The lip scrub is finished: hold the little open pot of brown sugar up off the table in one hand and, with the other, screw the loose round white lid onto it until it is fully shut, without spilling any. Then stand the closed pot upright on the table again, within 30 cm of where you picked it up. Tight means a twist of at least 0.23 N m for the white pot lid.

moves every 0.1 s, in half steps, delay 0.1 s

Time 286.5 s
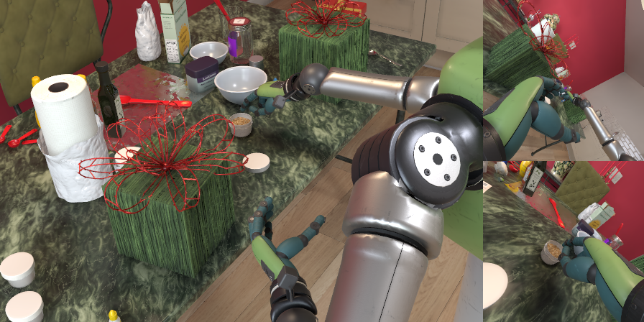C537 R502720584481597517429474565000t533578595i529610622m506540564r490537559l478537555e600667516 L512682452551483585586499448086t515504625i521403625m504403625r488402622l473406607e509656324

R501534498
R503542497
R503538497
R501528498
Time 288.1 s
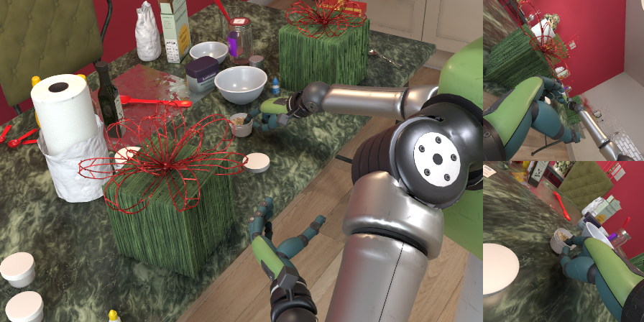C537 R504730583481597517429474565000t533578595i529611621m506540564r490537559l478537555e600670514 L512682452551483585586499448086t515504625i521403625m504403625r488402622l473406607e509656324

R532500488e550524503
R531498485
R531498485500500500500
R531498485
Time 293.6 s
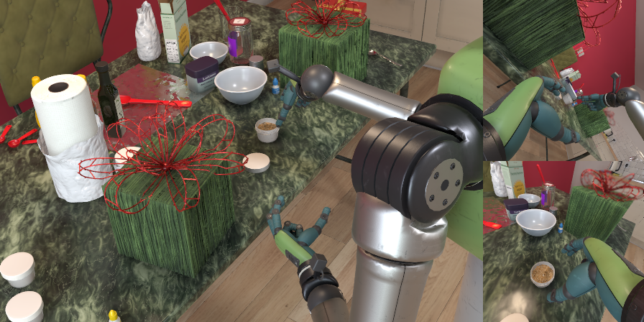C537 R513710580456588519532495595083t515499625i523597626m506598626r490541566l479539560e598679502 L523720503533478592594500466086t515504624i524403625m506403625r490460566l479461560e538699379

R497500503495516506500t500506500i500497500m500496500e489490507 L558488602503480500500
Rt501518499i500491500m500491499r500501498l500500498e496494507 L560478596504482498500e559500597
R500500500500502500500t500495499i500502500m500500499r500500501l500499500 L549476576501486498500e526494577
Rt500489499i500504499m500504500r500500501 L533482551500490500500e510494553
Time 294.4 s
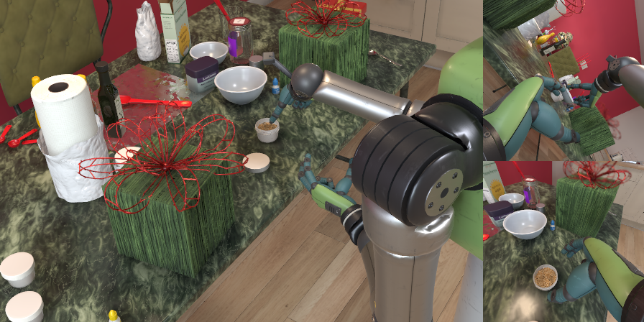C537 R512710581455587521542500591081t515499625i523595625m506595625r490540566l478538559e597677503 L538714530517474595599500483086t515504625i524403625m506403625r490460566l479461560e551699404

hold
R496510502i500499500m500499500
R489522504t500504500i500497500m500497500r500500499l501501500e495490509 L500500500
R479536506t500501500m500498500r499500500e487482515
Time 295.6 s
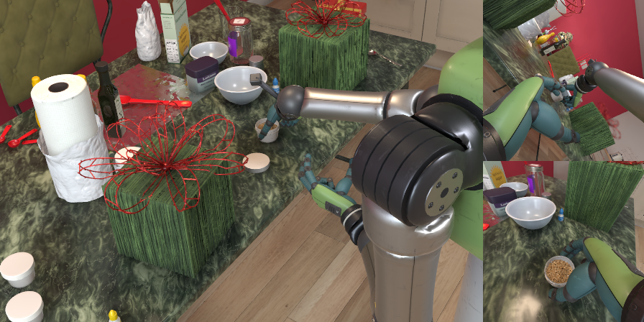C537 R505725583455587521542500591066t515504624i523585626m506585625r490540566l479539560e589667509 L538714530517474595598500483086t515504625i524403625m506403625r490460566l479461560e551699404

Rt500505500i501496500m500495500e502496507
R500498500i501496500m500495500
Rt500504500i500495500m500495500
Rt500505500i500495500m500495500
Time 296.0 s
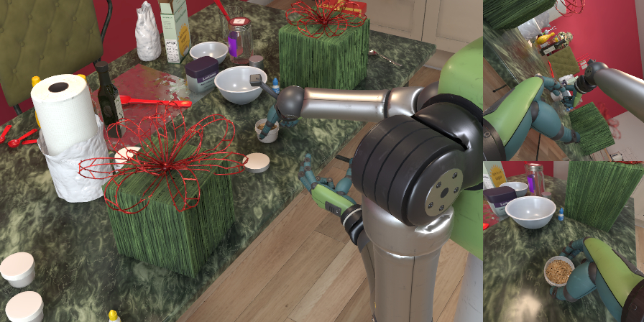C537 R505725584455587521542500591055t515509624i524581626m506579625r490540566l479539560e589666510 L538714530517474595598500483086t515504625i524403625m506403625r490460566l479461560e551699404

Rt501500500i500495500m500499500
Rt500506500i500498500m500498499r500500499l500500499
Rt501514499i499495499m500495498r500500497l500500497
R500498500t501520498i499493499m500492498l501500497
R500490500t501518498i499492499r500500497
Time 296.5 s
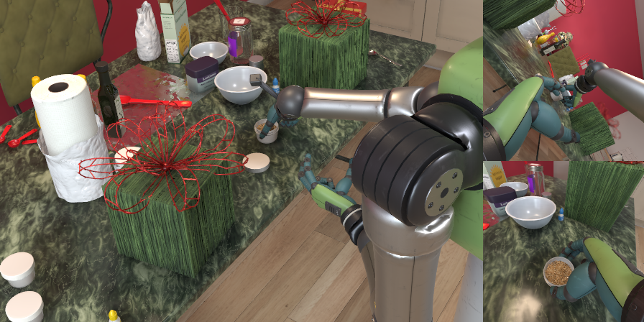C537 R505725583455587521542500591052t515511624i524578626m506577625r490540564l478539558e589666510 L538714530517474595598500483086t515504625i524403625m506403625r490460566l479461560e551699404

R501480498t501519498i499490499m500490498r500500497l501501498e512498510
R507462495l501501498
R515448489500496500500r500500497l500500498
R537448471500492500500l500500498
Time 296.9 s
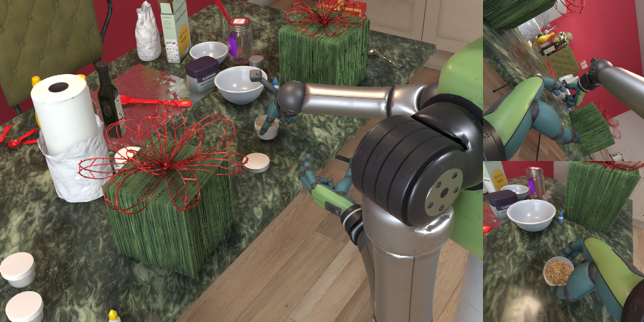C537 R505719583455587521542500591051t515511624i524578626m506576625r490540561l479540555e595668512 L538714530517474595598500483086t515504625i524403625m506403625r490460566l479461560e551699404

R562454455500488500500i499490499r500501497l500500498
R576462444500486500500
R579466441498484499500t501520497i499490498r500501498l500501498e610536504
R582470438498484499500e608524503
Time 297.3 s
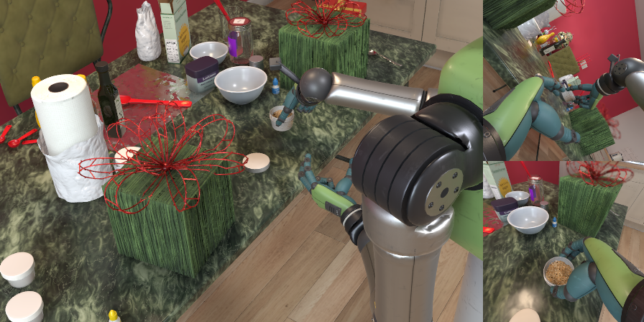C537 R519709572453587517534499594051t515511624i524578626m506576625r490541558l478540553e617678513 L538714530517474595598500482086t515504625i524403625m506403625r490460566l479461560e551699404

R580470440500484500500e602518500
R577474437500484500500m500490498r500501499l500501499e599512495
R572478438499486502500e590508493
R556492437497488500500
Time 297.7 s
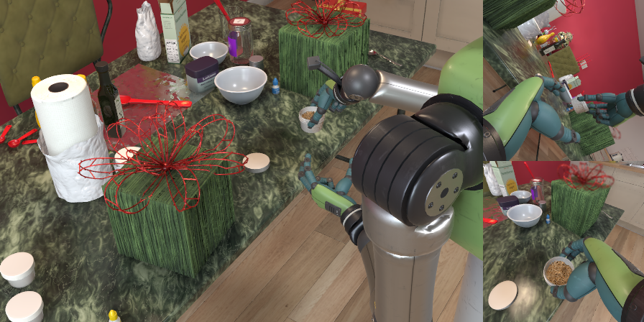C537 R536703559451587512523499597051t515511624i524578625m506576625r490542557l478542551e638680512 L538714530517474595598500482086t515504625i524403625m506403625r490460566l479461560e551699404

R538506443498490499500r500501499
R517514459
R505514475
R499508489
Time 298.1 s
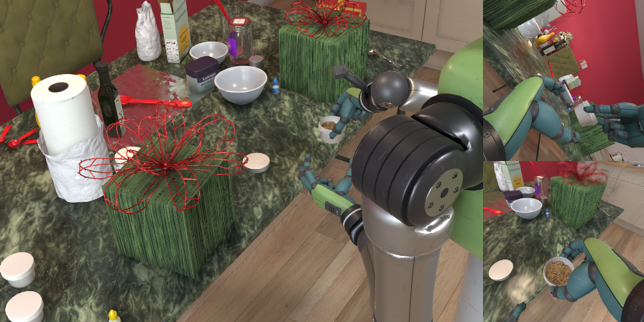C537 R543703548451587509517500599051t515511624i524577625m506576625r490542556l478542551e645682509 L538714530517474595598500483086t515504625i524403625m506403625r490460566l479461560e551699404

hold
hold
hold
hold
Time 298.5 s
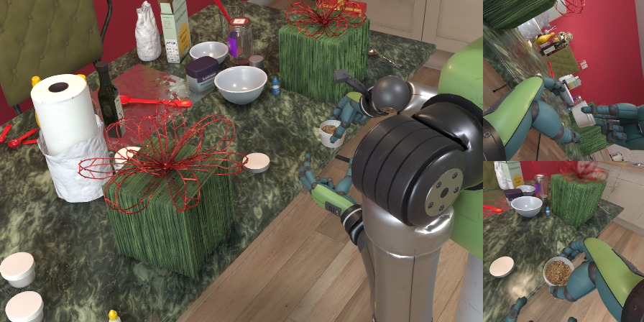C537 R542704548451587509517500599051t515511624i524577625m506576625r490543556l478542551e645683509 L538714530517474595598500483086t515504625i524403625m506403625r490460566l479461560e551699404

L502496510t500499500i500502500m500502500
L504494520t500497500i500503500e490498521
L503496518t500490501i500506501m500505500r500500498l500500498e470500519
Lt500499500i500501500m500501500r501500500l501500500e454500511
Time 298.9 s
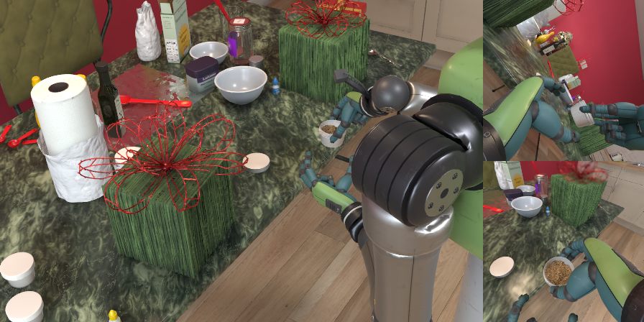C537 R542704548451587509517500599051t515511624i524577625m506576625r490543556l478542551e645683509 L539713533517474595598500483079t515500625i524407625m506405625r490460566l479461559e548699407

L500500500i500498500l500500501e448500508
Lr500500501l500500501e445498509
Le446496514
Le446492517
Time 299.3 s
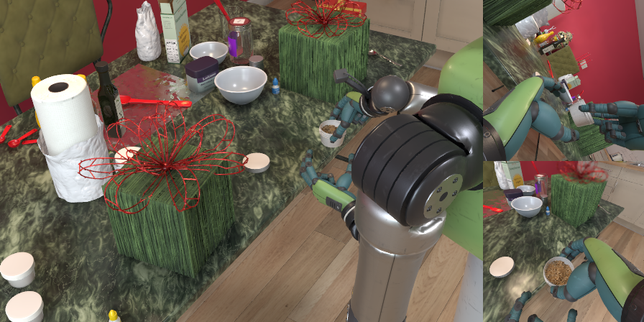C537 R542704548451587509517500599051t515511624i524577625m506576625r490543556l478542551e645683509 L539713533517474595598500483081t515501625i524405625m506405625r490460566l479461560e537699409

Le448490521
Le448488524
L502500501e450484528
L504496514t500496500i500504500m500504500e462482539
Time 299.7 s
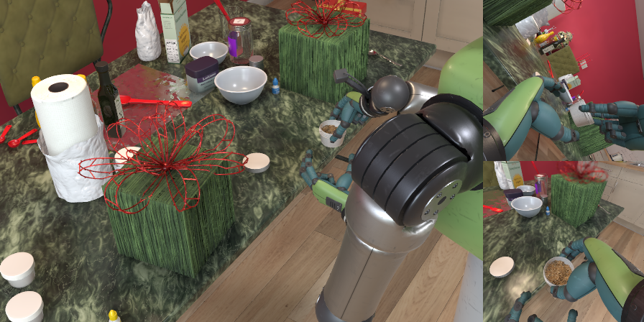C537 R542704548451587509517500599051t515511624i524577625m506576625r490543556l478542551e645683509 L539713533517474595599500483081t515501625i524405625m506405625r490460566l479461560e525696414

L507488538t500495500i500503500m500503500l500500499e487482549
L511482554t500499500l501500500e511484552
L511484554498500499500t500501500i500501500e521486547
L508488543t500494500i500504500m500504500r500500499l500500499e516488537
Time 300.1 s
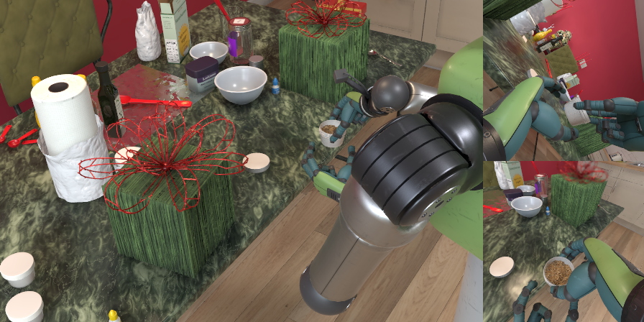C537 R542704548451587509517500599051t515511624i524577625m506576625r490543556l478542551e645683509 L541711541517474595598500483075t515498625i524408625m506408625r490460566l479461560e526692425

L505492528t500499500i500503500m500502500r499500500l499500500e505490528
L503496515t500497500i500505500m500505500r500500501l500500501e499490520
Lt500497500i500506500m500505500r500500501l500500501e495494512
Lt500497500m500505500
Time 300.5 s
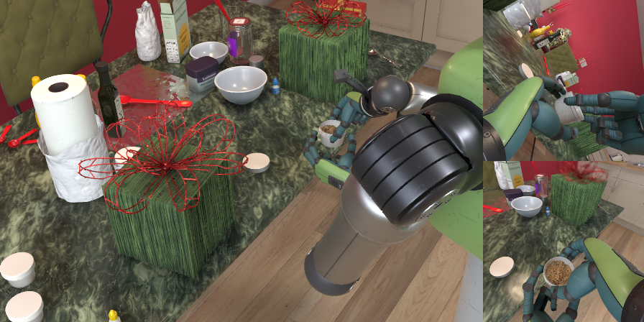C537 R542704548451587509517500599051t515511624i524577625m506576625r490543556l478542551e645683509 L541709547517474595599500483067t515495625i524413625m506412625r490460566l478461560e526690430

Lt500497500i500505500m500505500e492494506
L500500500t500497500i500505500m500505500
Lt500497500i500505500m500505500e492494509
Lt500497500i500500501m500505500
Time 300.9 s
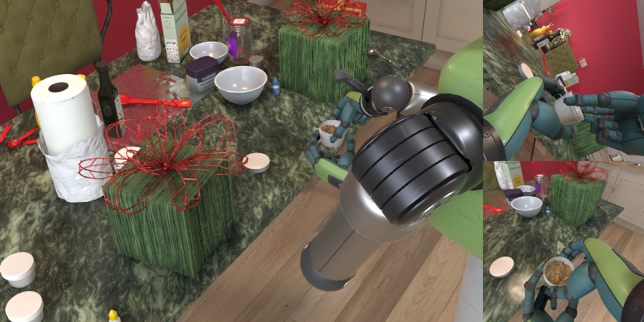C537 R542704548451587509517500599051t515511624i524577625m506576625r490543556l478542551e645683509 L541709546516474595599500483057t515491625i524419625m506419625r490460566l478461560e524689431

Lt500496500i500499500m501505500
Lm501500500
Lt500496500m500499500
Lt500496500
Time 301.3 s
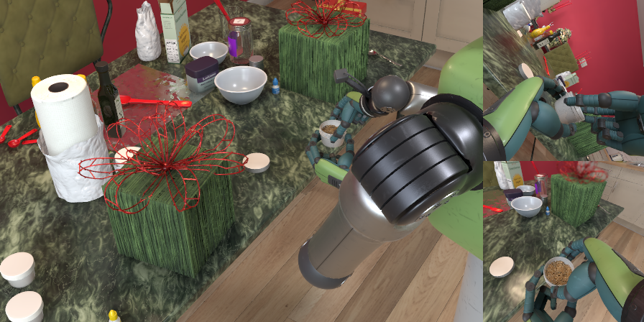C537 R543704548451587509517500599051t514511624i524577625m506576625r490543556l478542551e645683509 L541709546517474595599500483053t515487625i524418625m507420626r490460566l478461560e524689431

Lt500500499m500501500
Lt500493499i500505500m500506499r500500498l501500498
Lt501484498i499509500m500510498r500500497
Lt502479497i499511499m500512497r500500497l501500497
Lr500500497
Lt502478496i499512498m500513497r500500497l501499497
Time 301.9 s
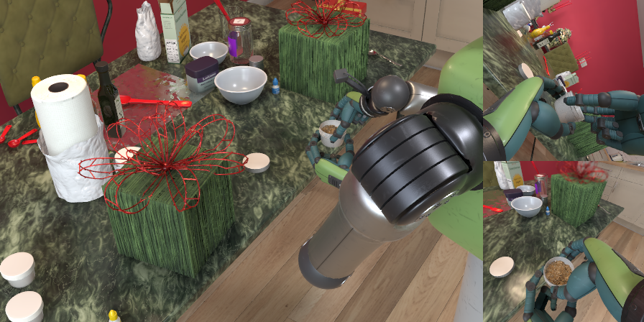C537 R542704548451587509517500599051t515511624i524577625m506576625r490543556l478542551e645683509 L541709547516474595599500483049t515484624i524420626m506422625r490460563l479461557e524689431

Lr500500497
Rt501510500i499495500m500495499 Lr500500497l500500498
Rt501500500i500500501m500499500 Lr500500497l500500498
Rt500499500i500501500m500501500
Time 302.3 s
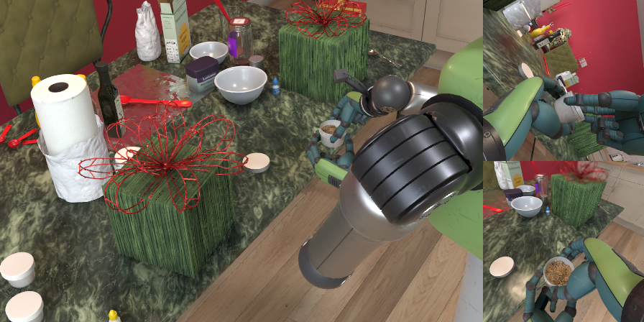C537 R543704548451587509517500599052t515510624i524578626m506576625r490543556l478542551e645683509 L541709547516474595599500483048t515485624i524421625m507422625r490460560l479460554e524689431

Rt500499500i500502500m500502500 Lr500499498l500499498
Rt500499500i500502499m500502500
Rt500498500i500503500m500503500
Rt500493500i500509500m500511500r500500503l501498502 Lr500499499l500499499
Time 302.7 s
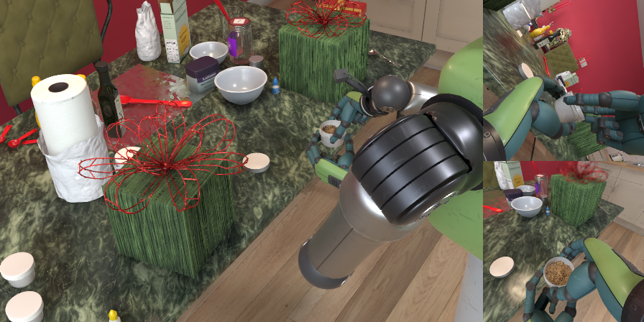C537 R542704548451587509517500599056t515508624i524580625m506578626r490543556l478542551e645683509 L542709546517474595599500483048t515485624i524421625m507422625r490459558l479459552e524689431

Rt500490500i500513500m500515500r500499504l500499502
Rt500494500r500498507l501498506
Rl500500504 Lr499499499
Rr499500503l500500502
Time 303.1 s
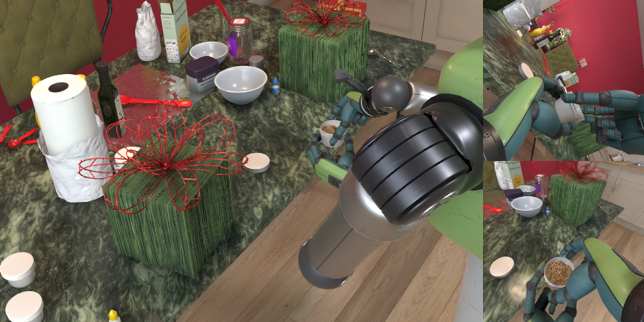C537 R542704548451587509517500599079t514499624i524593625m506593626r490541562l479540555e645683509 L542709546517474595599500483048t515485624i524421625m507422625r490458557l478459551e524689431

Rr500500502l500500502
Rt501501500r500500502
Rr500500502
R500494500l500500501
R500484500
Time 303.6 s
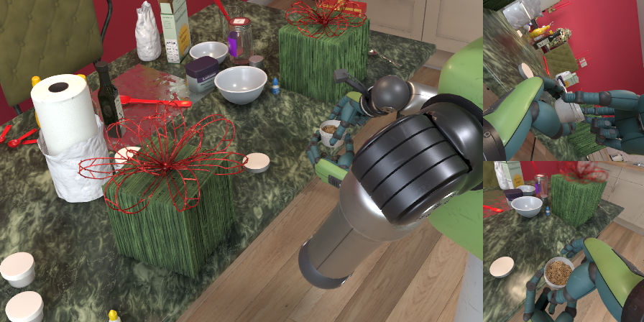C537 R542704548451587509517500599078t515500624i524593625m506593626r490541565l478540558e645683509 L542709546517474595599500483048t515485624i524421625m507422625r490458556l478458551e524689431

R492464501501496498500t500499500i500501500m500501500
R482442503502486494500l501499501e481478531
R461442506506468487500e471464546
R436464511510448479500e460456553
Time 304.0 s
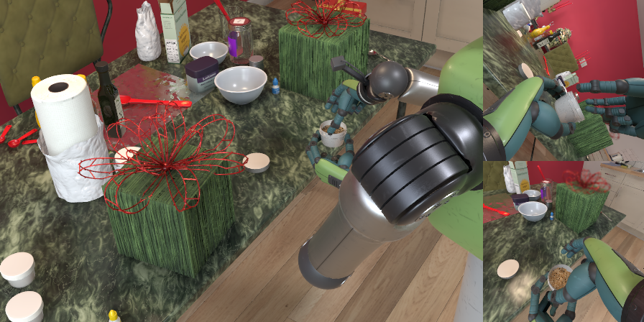C537 R538694548454589505505497600080t515500624i524594625m506594626r490541566l479539559e641678515 L542709546517474595599500483048t515485624i524421625m507422625r490458556l478458551e524689431

R416486512514436475500e452454551
R413500513515432473500e445452546
R412516511515430473500
R412532511515432473500
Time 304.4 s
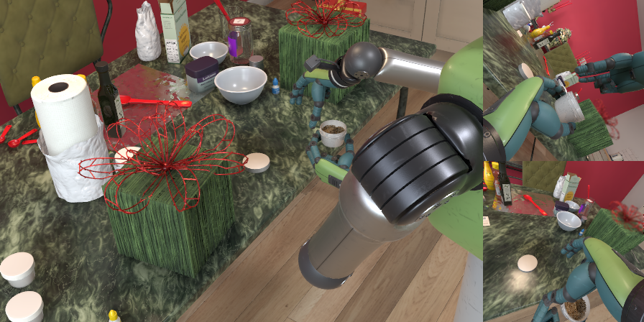C537 R520694550473596496456491589080t515500624i524594625m506594626r490541566l479539559e629668525 L542709546517474595599500483048t515485624i524421625m507423625r490458556l478458551e524689431

R410550513515430473500
R414568511512432473500
R421578509512438476500
R435578508510450482500
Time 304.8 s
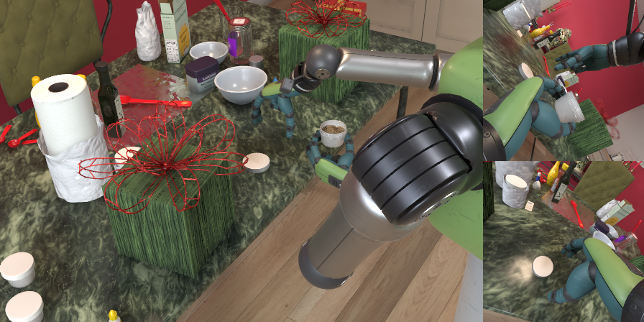C537 R503707553494600497417497556080t515500624i524594625m506594626r490541566l479539559e610660527 L541709546516474595599500483048t515485624i524421625m507423625r490458556l478458551e524689431

R456568505508466488500
R480548502505484494500
R496528499
hold
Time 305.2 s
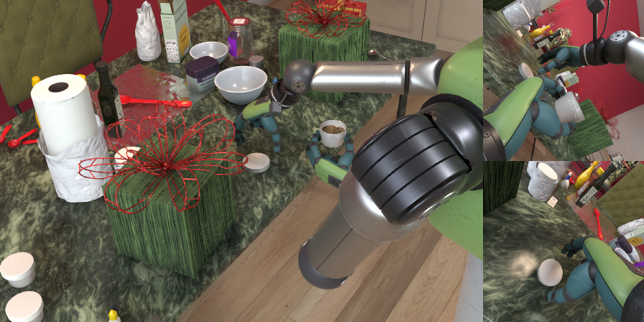C537 R497717554501600500409500542080t515500624i524594625m506594626r490541566l479539559e601659524 L542709546517474595599500483048t515485624i524421625m507423625r490458556l478458551e524689431

R498504499
hold
hold
R499510502
R496522505
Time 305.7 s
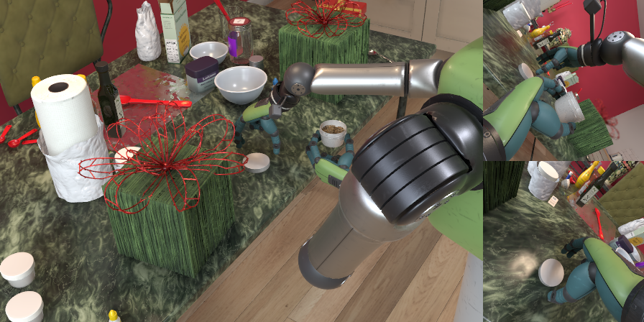C537 R497718554500600500409500542080t515500624i524594625m506594626r490541566l479539559e601660523 L541709546517474595599500483048t515485624i524421625m507423625r490458556l478458551e524689431

R492534509
R492544512
R494542508
R496536505t500503500i500497500m500498500
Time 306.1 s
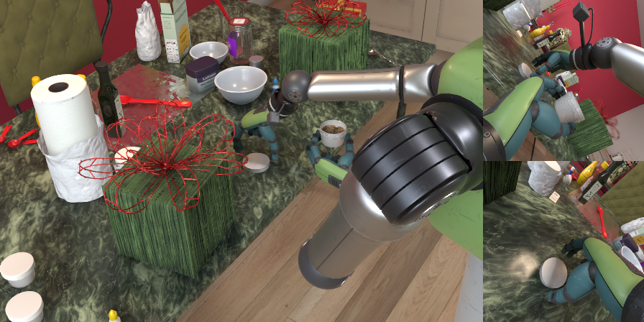C537 R496726555501600500409500542080t515500624i524594625m506594626r490541566l479539559e596661520 L541709546517474595599500483048t515485624i524421625m507423625r490458556l478458551e524689431

R499524502t500505500i500495500m500495500
R500514500t500505500i500495500
R500506500t500505500i500495500m500495500
Rt500505500i500495500m500495500
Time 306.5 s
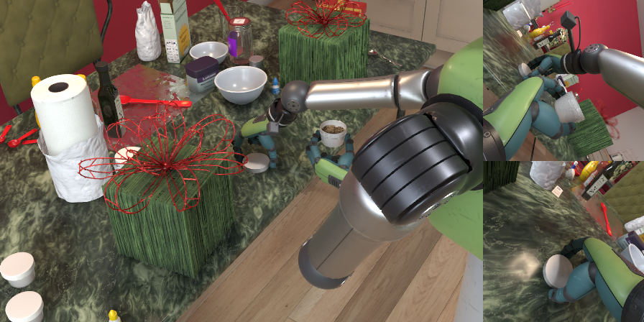C537 R495730556500600500409500542071t515504624i524589625m506591625r490541566l479539559e595662518 L542709546517474595599500483048t515485624i524421625m507423625r490458556l478458551e524689431

Ri500495500
Rt500505500i500495500m500495500
Rt500499500i499500500m500495500
Ri500501500m500495500
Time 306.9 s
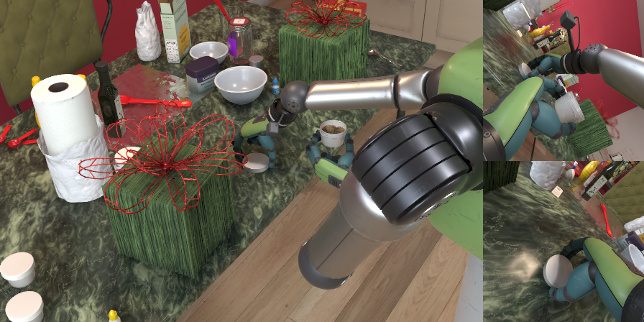C537 R495730556500600500409500542065t515506624i524585625m506587625r490541566l479539559e595662518 L542709546517474595599500483048t515485624i524421625m507423625r490458556l478458551e524689431

Rm500495500
Rm500495500
Rt500502500i500499500m500499500
Rt500511500i499495500m500497499r500500499l500500499
Rt501520499i499491500m500493499r500500497l500500497
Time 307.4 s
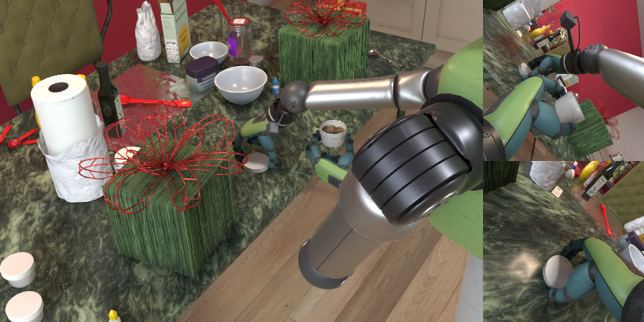C537 R495730556500600501409500542065t515505624i524585625m506584625r490541566l479539559e595662518 L541709546517474595599500483048t515485624i524421625m507423625r490458556l478458551e524689431

Rt501524498i499490499m500490498l501500497
R502502501m500490498r500500497l501501497
R503494497t501523497i499488499m500488498r500500497l501501497
R505482494
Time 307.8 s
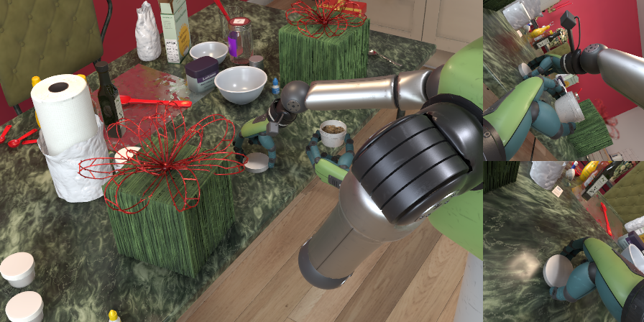C537 R496730556500600500409500542060t515508624i524584625m506583625r490541562l479539556e596662519 L541709546517474595599500483048t515485624i524421625m507423625r490458556l478458551e524689431

R511460491500496500500r500500497l500500498e530492523
R518438489500492500500e542486533
R532414490500484500500r500501497l500501498e556478542
R545398494498472499500
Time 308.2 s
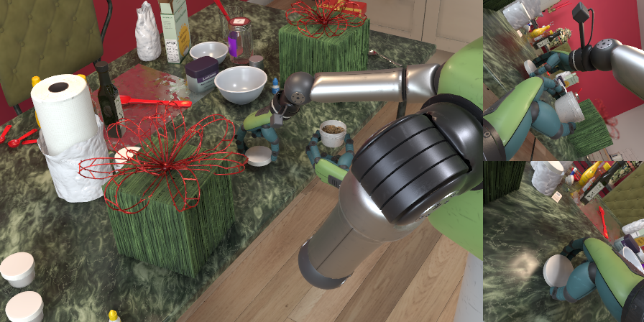C537 R500717553500600501407500537060t515508624i524584625m506583625r490541558l479540553e604659525 L541709546517474595599500483048t515485624i524421625m507423625r490458556l478458551e524689431

R554390499498464499500
R558390500498460499500r500501498l500501499
R565394498498454499500
R575402498497448500500
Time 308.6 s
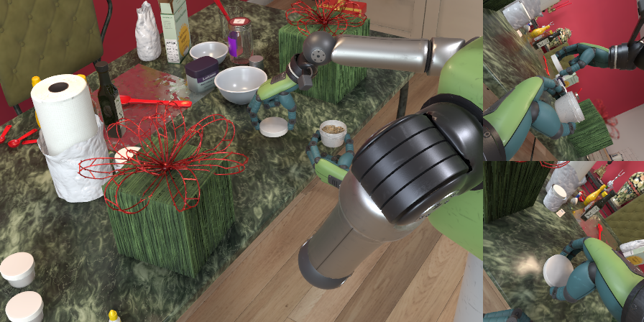C537 R510697553500600501401500513060t515508624i524584625m506583625r490542556l478541551e618651534 L541709546517474595598500483048t515485624i524421625m507423625r490458556l478458551e524689431

R588428499497440500500
R596462498498434499500
R588502499498438499500
R574532500498446499500
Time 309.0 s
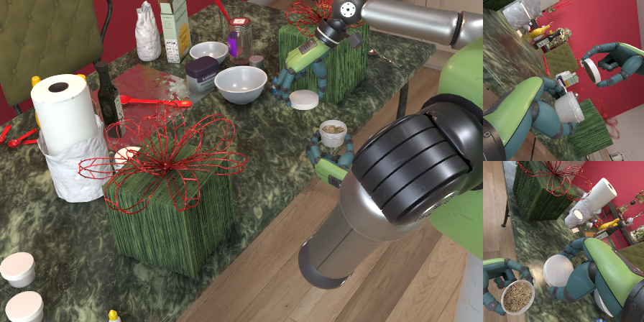C537 R529684552500600501405500468060t515508624i524584625m506583625r490542556l478542551e631647537 L541709546517474595598500483048t515485624i524421625m507423625r490458556l478458551e524689431

R544538501498468499500
R517528501498488499500
R503514500
hold
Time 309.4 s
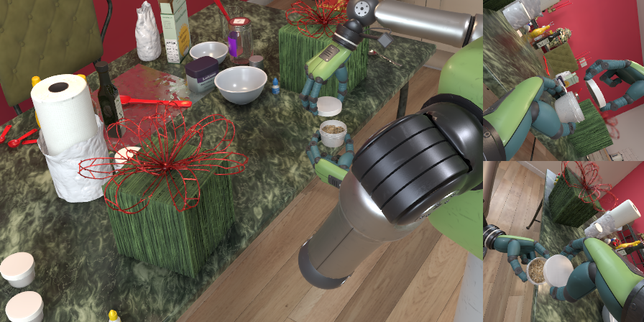C537 R537691552500600500413500450060t515508624i524584625m506583625r490542556l478542551e634649537 L541709546517474595599500483048t515485624i524421625m507423625r490458556l478458551e524689431

hold
R504508493
R510516485499500502500
R517526477
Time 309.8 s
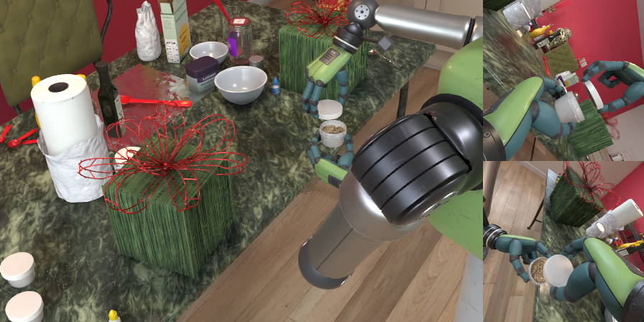C537 R538693551500600500413500450060t515508624i524584625m506583625r490542556l478542551e635650536 L541709546517474595599500483048t515485624i524421625m507423625r490458556l478458551e524689431

R516532475499500504500
R510528485
R504520495e507502498
R501516498
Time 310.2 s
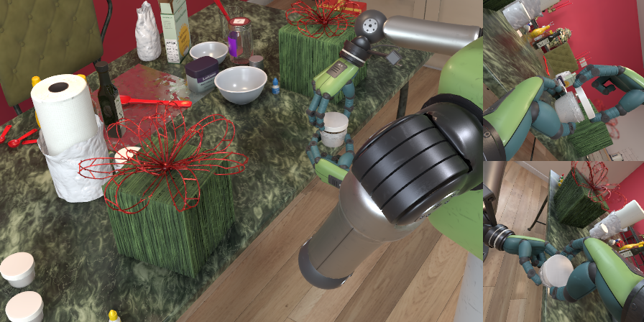C537 R541698547498600499413498450060t515508624i524584625m506583625r490542556l478542551e639653535 L541709546517474595599500483048t515485624i524421625m507423625r490458556l478458551e524689431

R500512500500498500500
R500508500500484500500
R498504499500470500500
R498502499501464498500
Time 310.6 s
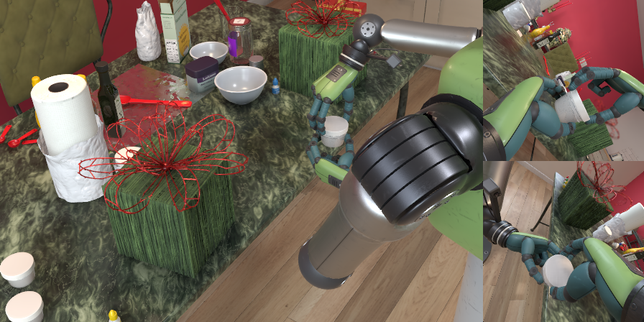C537 R541700547498600499420498441060t515508624i524584625m506583625r490542556l478542551e637653535 L541709546517474595599500483048t515485624i524421625m507423625r490458556l478458551e524689431

R500502500503462500500
R500500500502462501500
R500500500500464500500
R500500500501464498500
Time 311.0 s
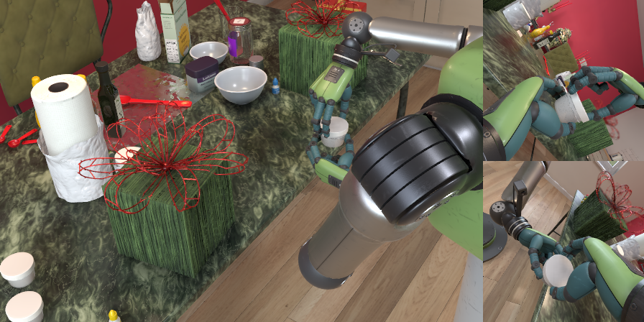C537 R541700547498600500439498421060t515508624i524584625m506583625r490542556l478542551e629652535 L542709546517474595599500483048t515485624i524421625m507423625r490458556l478458551e524689431

R500500500501464498500
R501500498501464498500
R500502500500466500500
R500504500500478500500
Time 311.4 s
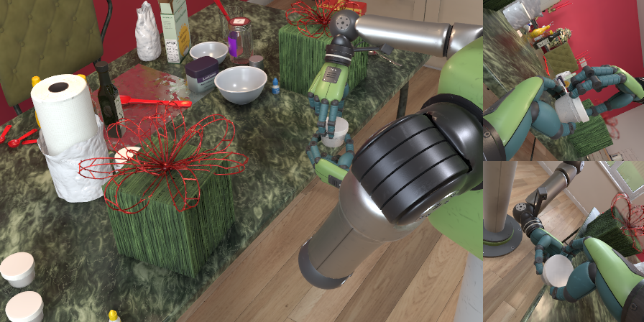C537 R541701547498600500463499407060t515508624i524584625m506583625r490542556l478542551e622650535 L542709546517474595599500483048t515485624i524421625m507423625r490458556l478458551e524689431

R500506500
hold
R500504500
hold
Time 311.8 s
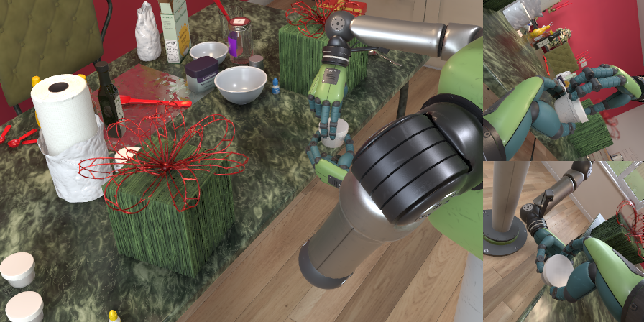C537 R541701547498600500466499406060t515508624i524584625m506583625r490542556l478542551e621650535 L541710546517474595599500483048t514485624i524421625m507423625r490458556l478458551e524689431

hold
hold
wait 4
R500502500500522500500
R500502500500546500500e546510502
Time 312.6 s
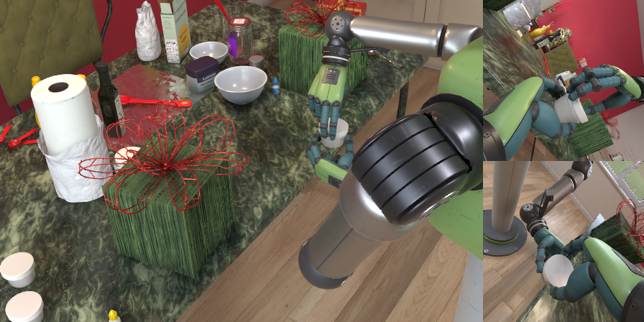C537 R540701547498600500460499408060t515508624i524584625m506583625r490542556l478542551e622651535 L541710546516474595599500483048t514485624i524421625m507422625r490458556l478458551e524689431

R502502501498568499500e568514500
R500502503497586500500e580518495
R500502503497594500500e586518492
R502502501499594502500e577512490
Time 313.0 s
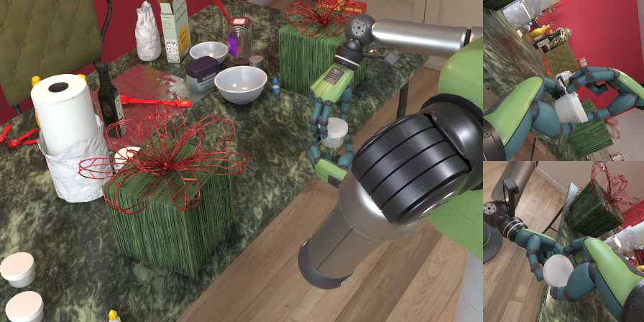C537 R541701547499600499416499445060t515508624i524584625m506583625r490542556l478542551e637654534 L541710547517474595598500483048t514485624i523421625m506422625r490458556l478458551e524689431

R500502500499594502500
R500502500499592502500
R500502500497590500500
R500502500497590500500
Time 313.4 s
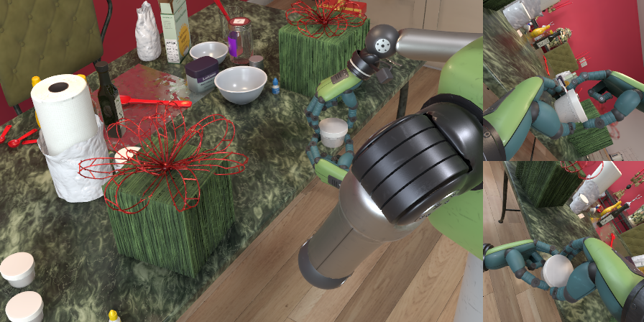C537 R541701548499600499401499510060t514508624i524583625m506583625r490542556l478542551e648656532 L541710546517474595598500483048t515485624i523421625m506422625r490458556l478458551e524689431

R500502500499592502500
R500502500499594502500
R500500500499594502500
R500500500499594502500
